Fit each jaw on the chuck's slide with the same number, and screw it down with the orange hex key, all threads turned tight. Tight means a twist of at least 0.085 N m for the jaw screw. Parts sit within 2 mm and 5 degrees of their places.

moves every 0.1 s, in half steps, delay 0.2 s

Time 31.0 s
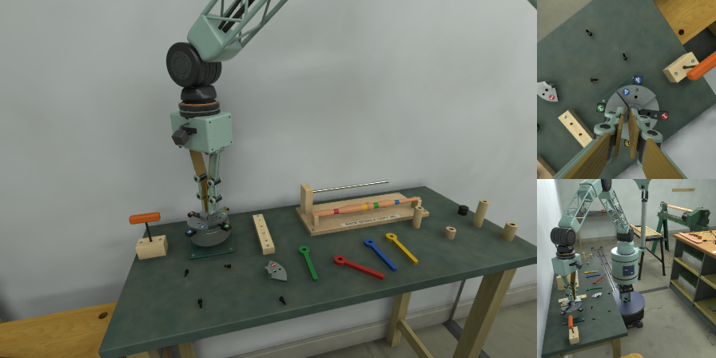C524 R462582397496600503417495555009e558439351

R502508500
R500506500
hold
hold
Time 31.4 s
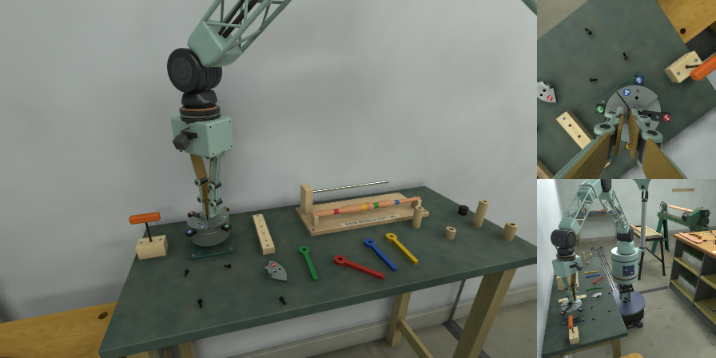C524 R462585397496600503417495555009e557440351

R500500500500500500500
R500500500500500500510
R500498500500500500507
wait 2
R500498500
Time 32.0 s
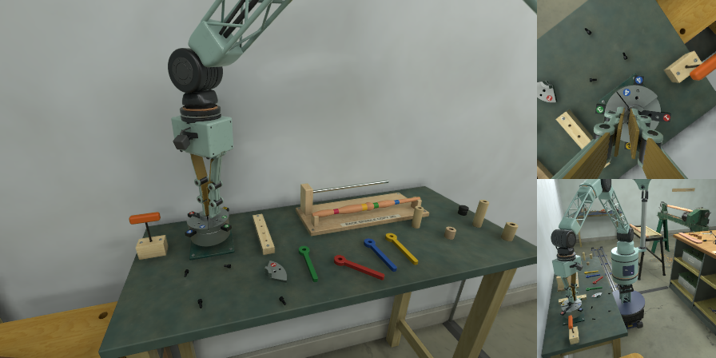C524 R462584397495600503417494555014e557440351

R502488498500504502500
R507478493501510506500
R526486481502532516500
R541502469503556526509
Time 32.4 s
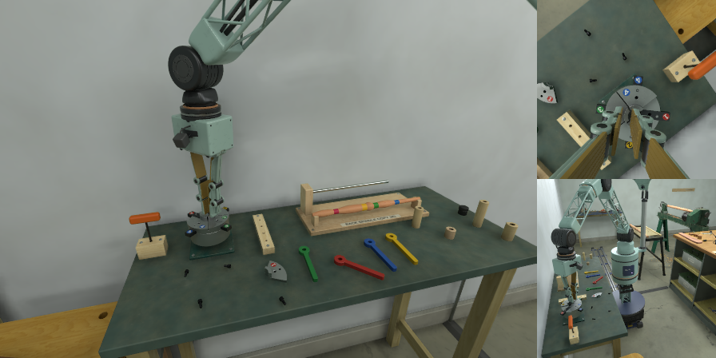C524 R462583397494600503418493557016e558439351

R552510460501568530500
R552514456495570531500
R550518458491570527500
R550518460486568524500
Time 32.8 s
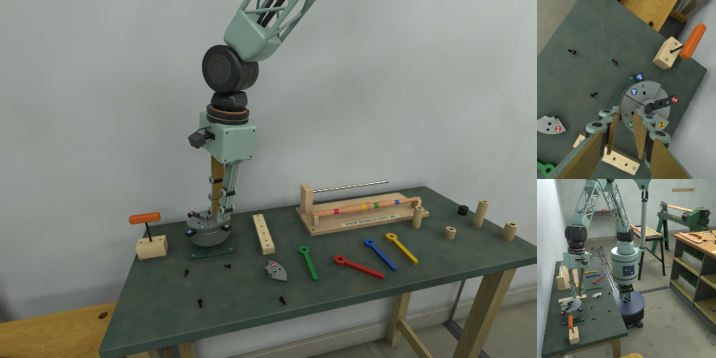C524 R471583390478597510450480584025e570427344

R548520461482568516500
R548520463477568511500
R544522463474568503500
R542522463474566497500
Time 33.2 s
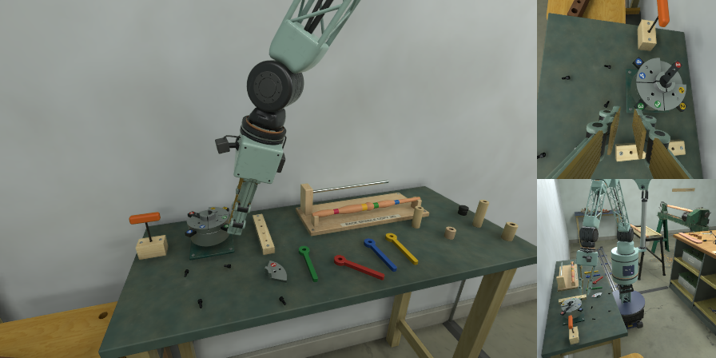C524 R481587381468594515502485599025e579420338

R538522464473566489500
R538522464472566483500
R539522466474566479500
R537524468477566474500
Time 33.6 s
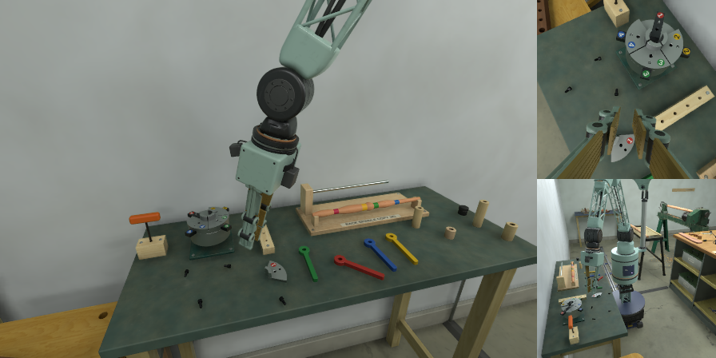C524 R490592373476597511550502587025e579419336

R533524470479560474500
R524522479486544479500
R515514488492526485500
R505508493495512492500
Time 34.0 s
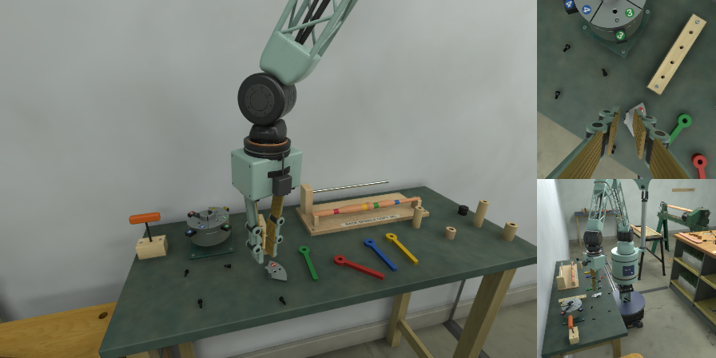C524 R498597367495600502584503555025e574422336

R500502498
hold
hold
R500508500
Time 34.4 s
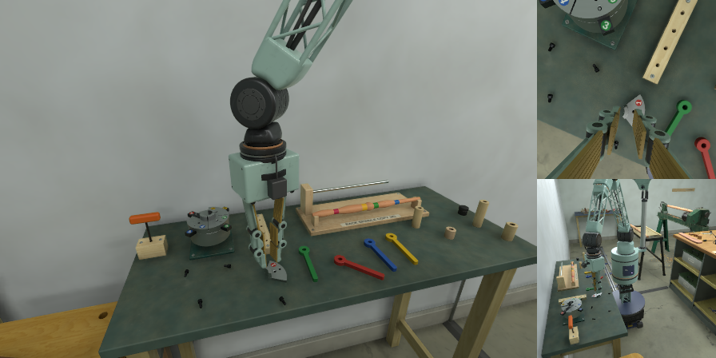C524 R499598365500600500588500547025e571424337

R500514500
R498526498
R498532498
R500530498
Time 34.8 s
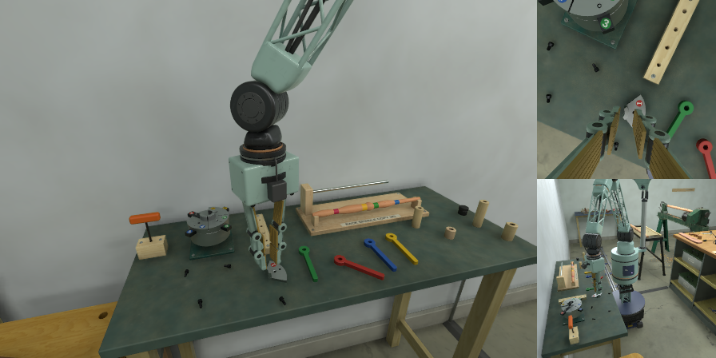C524 R499600365500600500588500547025e570425338

R500518500
R500506500500502500500
hold
R500500500500500500500
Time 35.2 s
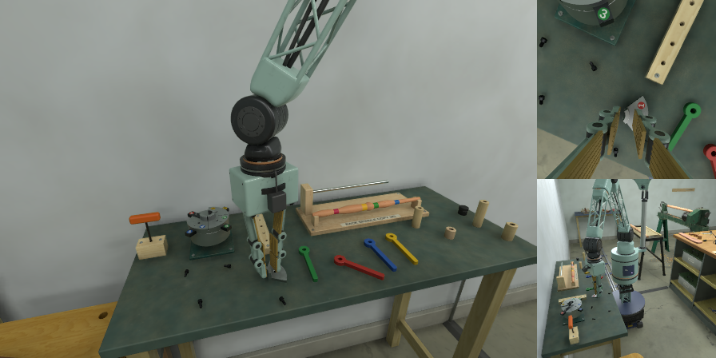C524 R499606365500600500588500547025e567428339

R500500500500500500475
hold
hold
hold
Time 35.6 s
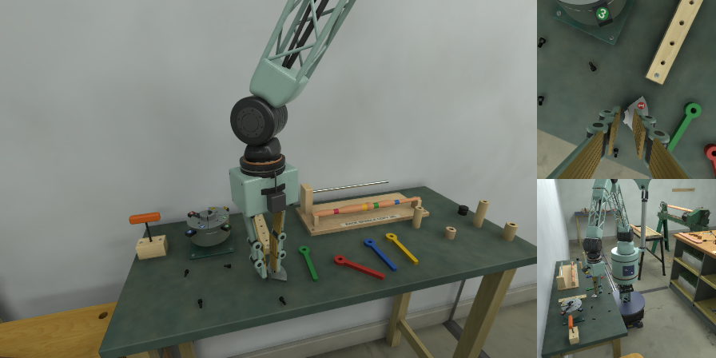C524 R499606365500600500588500547019e566428339

hold
hold
hold
hold
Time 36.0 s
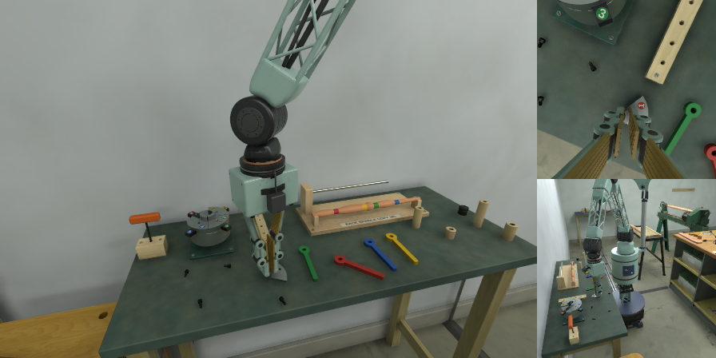C524 R499606365500600500588500547009e566428339

R500484500
R498466500500498502500
R493444507503488506500
R483434514507474511500
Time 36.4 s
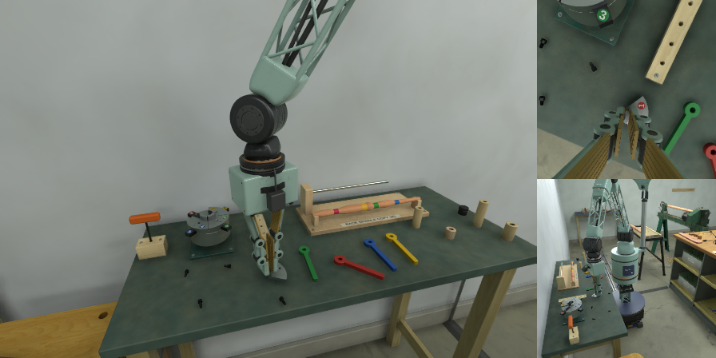C524 R499604365500600500588500547009e567428339

R473442525512456519500
R461460534517442524500
R456470539521436524500
R456470539524436520500
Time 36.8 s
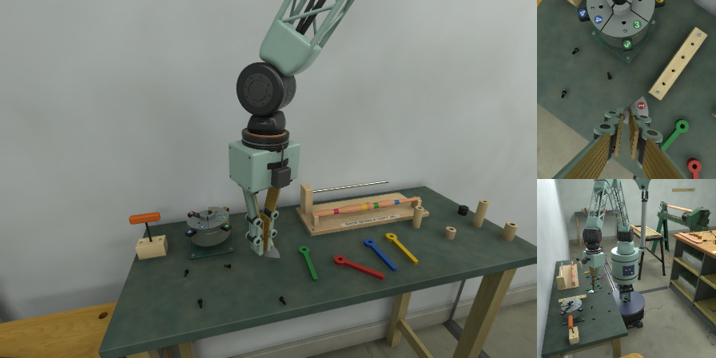C524 R494592369489599505574505567009e576421336

R452470541528434515500
R450472542527434509500
R446472542524432501500
R446472544522432496500
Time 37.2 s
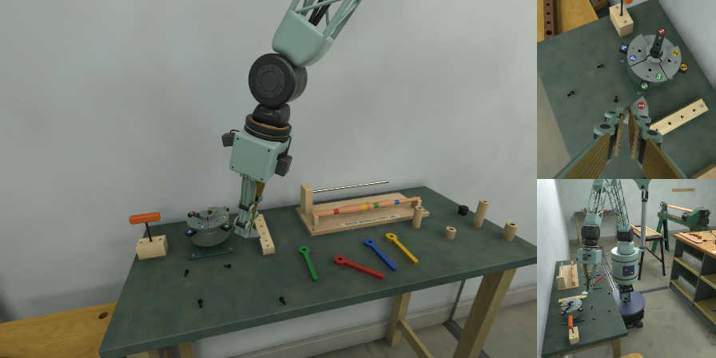C524 R484586378472595512532498595009e581418336

R445472546519432488500
R445472546516432482500
R441474547512432477500
R440476545505432471500
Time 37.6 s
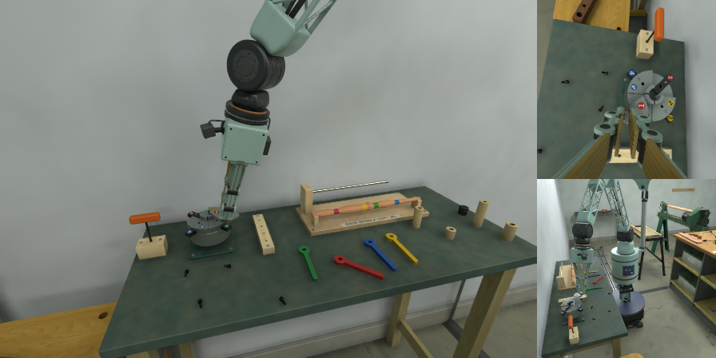C524 R473579387473596510481484597009e578421340

R444478542499436472500
R448484540497440472500
R455496535495448476500
R465522528494460483500
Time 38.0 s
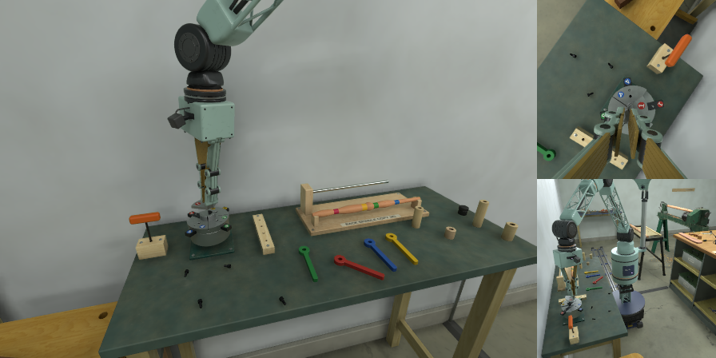C524 R461574396492600502434493575009e564433348

R478538518495474488500
R489540509498488496500
R498530502
R502514500
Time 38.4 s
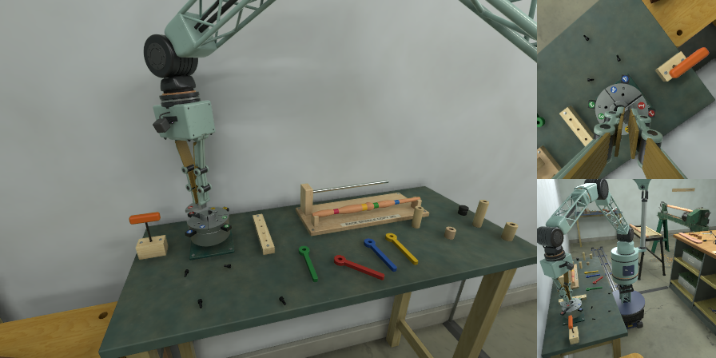C524 R454578402505600496417507555009e550450356

R502502498
hold
hold
R500504500
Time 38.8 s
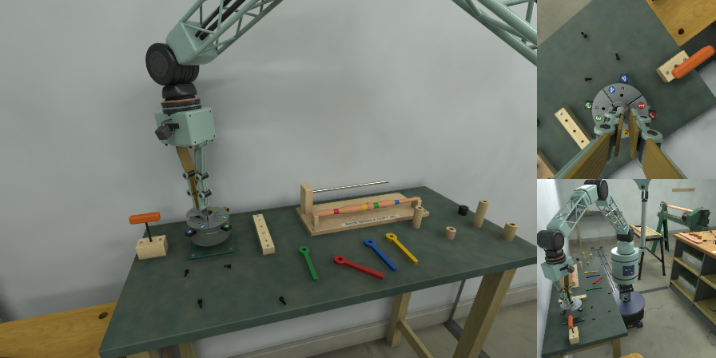C524 R454581402504600497416505555009e549451357

R500508500
R500512500
R500516500
R500514500
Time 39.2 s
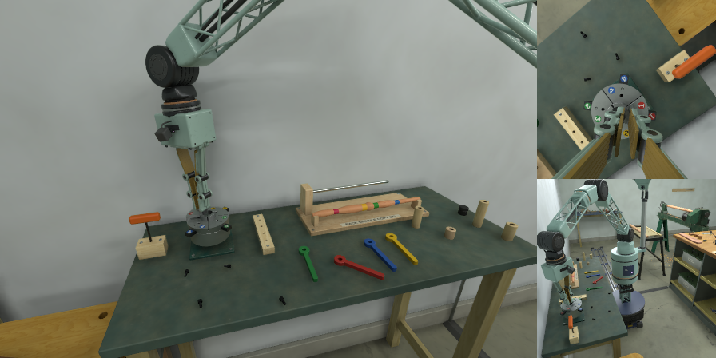C524 R454582402504600497417506555009e548452357

R500510500
hold
hold
R500500500
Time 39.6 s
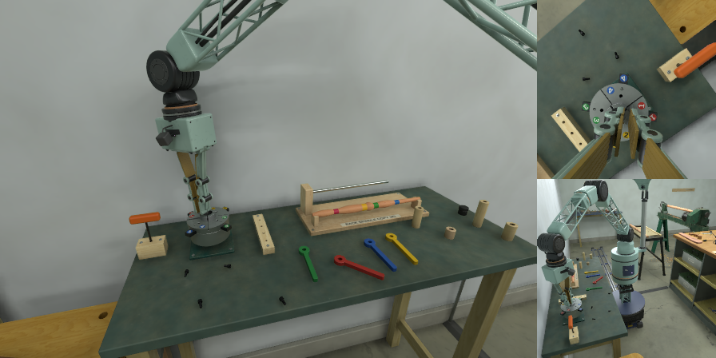C524 R454585402505600497417505555009e548453357

R500500500500500500510
R500498500500500500507
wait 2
R500498500
R500484498500502502500
